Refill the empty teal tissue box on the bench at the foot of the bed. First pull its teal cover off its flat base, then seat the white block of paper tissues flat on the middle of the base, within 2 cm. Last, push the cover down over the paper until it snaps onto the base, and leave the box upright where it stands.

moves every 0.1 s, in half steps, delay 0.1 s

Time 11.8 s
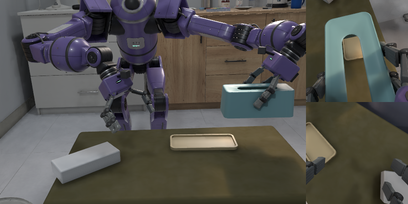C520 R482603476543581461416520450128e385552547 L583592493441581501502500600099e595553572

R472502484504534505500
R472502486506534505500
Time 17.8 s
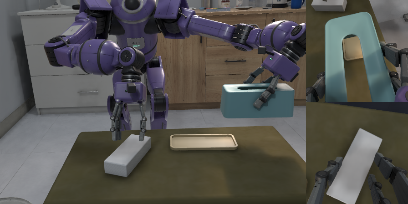C520 R482611470498591458400500504067e410555538 L583592493441581501502500600099e595553572

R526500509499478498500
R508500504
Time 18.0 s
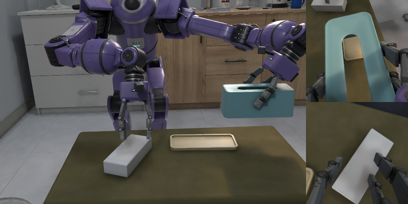C520 R486611471503591458400500492067e410555538 L583592493441581501502500600099e595553572

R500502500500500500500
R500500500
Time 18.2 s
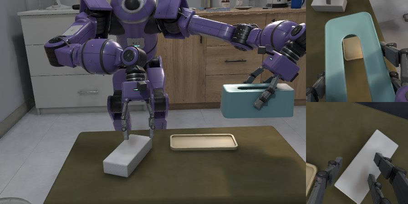C520 R486611471504591458400500491067e410556538 L583592493441581501502500600099e595553572

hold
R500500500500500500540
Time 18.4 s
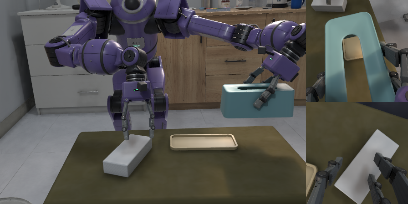C520 R486611471504591458400500491067e410555538 L583592493441581501502500600099e595553572

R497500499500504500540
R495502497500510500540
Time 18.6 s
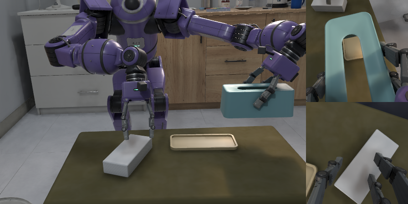C520 R486611471503591458400500492068e410555538 L583592493441581501502500600099e595553572

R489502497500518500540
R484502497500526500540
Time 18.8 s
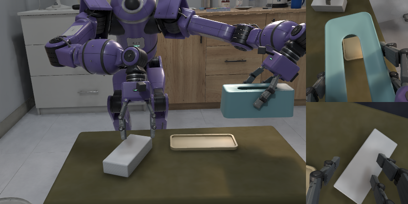C520 R485611471500591458400500499096e411556538 L583592493441581501502500600099e595553572

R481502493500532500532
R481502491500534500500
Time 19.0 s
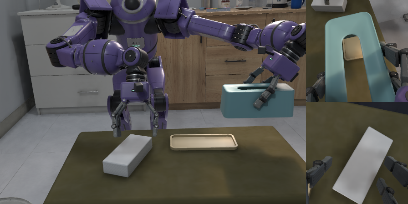C520 R483612470495591458401500511107e412556538 L583592493441581501502500600099e595553572

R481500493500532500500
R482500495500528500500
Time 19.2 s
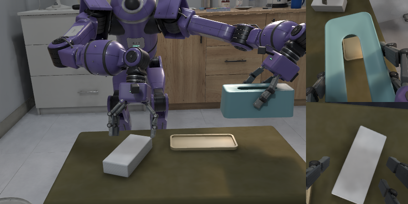C520 R481612470490591459403500523127e414556538 L583592493441581501502500600099e595553572

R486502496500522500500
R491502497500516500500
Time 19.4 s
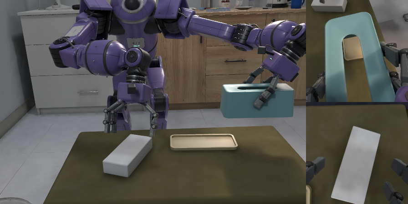C520 R479612469488591460405500530128e415556538 L583592493441581501502500600099e595553572

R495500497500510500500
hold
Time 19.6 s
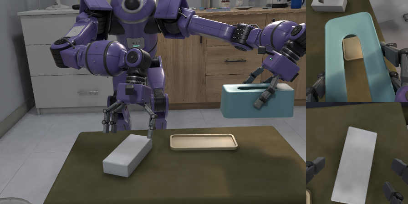C520 R478612469485591461406500535128e416557538 L583592493441581501502500600099e595553572

hold
hold
R498522501499498503496
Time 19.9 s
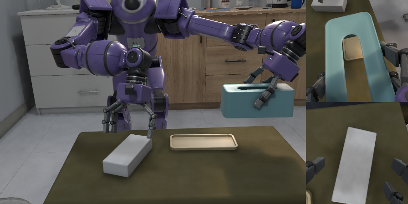C520 R479612469485591461407500536128e416557538 L583592493441581501502500600099e595553572

R497542499499498503482
R499548496500500500500
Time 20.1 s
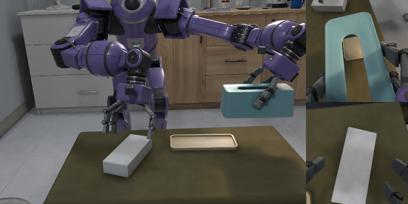C520 R478615469485591460406500535128e416559538 L583592493441581501502500600099e595553572

R499538498
R501522502
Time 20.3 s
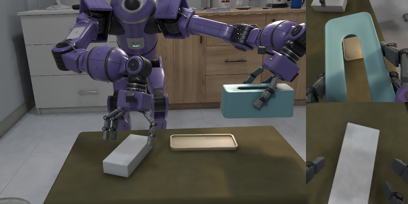C520 R478620468485591461407500536127e417561539 L583592493441581501502500600099e595553572

R500508500
hold
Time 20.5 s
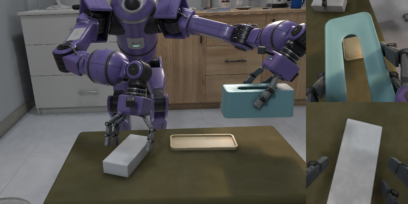C520 R478622468485591460407500536110e417561539 L583592493441581501502500600099e595553572

R500500500500500500460
R500500500500500500460
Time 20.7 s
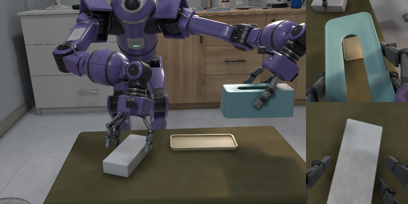C520 R478622468485591460407500536108e417561539 L583592493441581501502500600099e595553572

R500500500500500500463
hold
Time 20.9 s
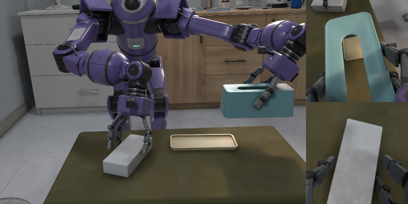C520 R478622468485591460407500536083e417561539 L583592493441581501502500600099e595553572

hold
hold
